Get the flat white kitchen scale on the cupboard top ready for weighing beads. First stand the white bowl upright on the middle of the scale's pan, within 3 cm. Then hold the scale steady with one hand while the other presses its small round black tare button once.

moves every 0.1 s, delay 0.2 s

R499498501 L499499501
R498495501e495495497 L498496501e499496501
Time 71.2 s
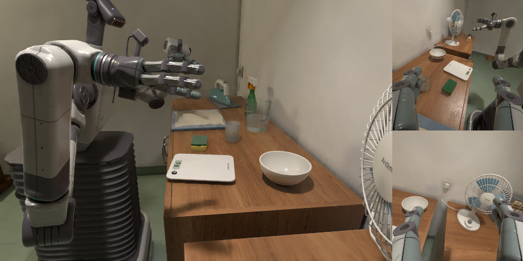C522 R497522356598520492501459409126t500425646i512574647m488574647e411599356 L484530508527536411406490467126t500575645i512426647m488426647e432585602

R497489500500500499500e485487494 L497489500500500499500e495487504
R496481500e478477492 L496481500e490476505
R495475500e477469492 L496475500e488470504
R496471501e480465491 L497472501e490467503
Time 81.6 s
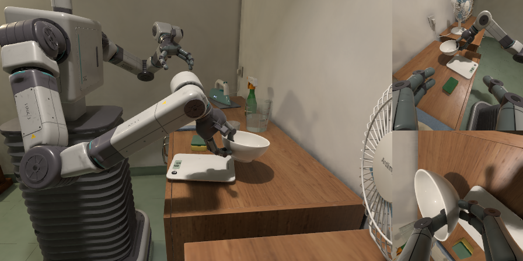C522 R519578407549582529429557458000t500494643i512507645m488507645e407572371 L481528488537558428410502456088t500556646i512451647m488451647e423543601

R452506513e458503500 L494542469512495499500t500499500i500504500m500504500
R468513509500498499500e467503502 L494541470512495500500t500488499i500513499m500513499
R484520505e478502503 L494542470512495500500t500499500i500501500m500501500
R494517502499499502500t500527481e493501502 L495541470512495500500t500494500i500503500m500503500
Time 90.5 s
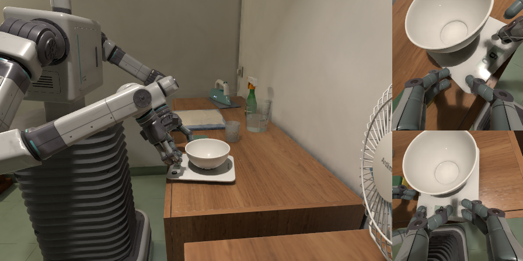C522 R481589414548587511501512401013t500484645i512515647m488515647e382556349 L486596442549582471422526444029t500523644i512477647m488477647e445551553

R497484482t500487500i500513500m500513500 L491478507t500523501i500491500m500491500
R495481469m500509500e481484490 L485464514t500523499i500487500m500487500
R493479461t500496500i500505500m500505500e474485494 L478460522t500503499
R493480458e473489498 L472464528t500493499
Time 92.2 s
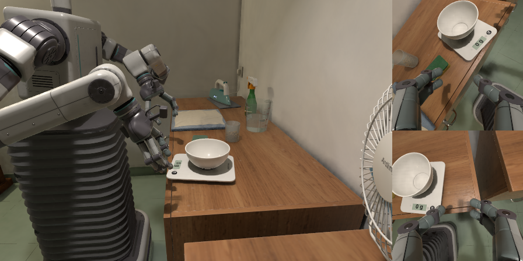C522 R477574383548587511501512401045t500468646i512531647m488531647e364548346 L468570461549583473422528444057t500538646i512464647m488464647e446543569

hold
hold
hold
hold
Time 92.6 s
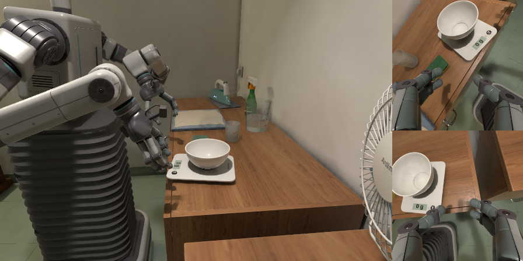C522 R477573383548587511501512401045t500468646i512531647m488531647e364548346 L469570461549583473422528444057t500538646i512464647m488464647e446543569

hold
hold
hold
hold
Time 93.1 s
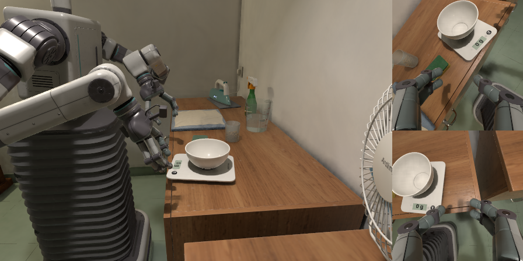C522 R477573383548587511501512401045t500468646i512531647m488531647e364548346 L469570461549583473422528444057t500538646i512464647m488464647e446543569

done
